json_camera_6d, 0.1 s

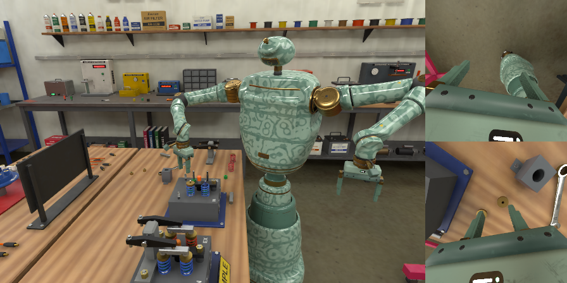R -143 137 1301, 2 94 34, -67 -24 70, 52. L 535 197 959, 1 94 35, -92 -12 36, 110. Base. Camera 661, -1 -94 -35
{"right": {"position": [-0.143, 0.137, 1.301], "rotation": [-0.744, 0.240, -0.624, -0.668, -0.241, 0.704], "gripper": 0.052}, "left": {"position": [0.535, 0.197, 0.959], "rotation": [-0.381, 0.324, -0.866, -0.924, -0.125, 0.360], "gripper": 0.110}, "base": [0.000, 0.000, 0.000]}

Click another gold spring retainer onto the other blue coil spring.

{"right": {"position": [-0.150, 0.159, 1.327], "rotation": [-0.761, 0.234, -0.605, -0.648, -0.247, 0.720], "gripper": 0.052}, "left": {"position": [0.535, 0.198, 0.958], "rotation": [-0.381, 0.324, -0.866, -0.924, -0.125, 0.360], "gripper": 0.110}, "base": [0.000, 0.000, 0.000]}
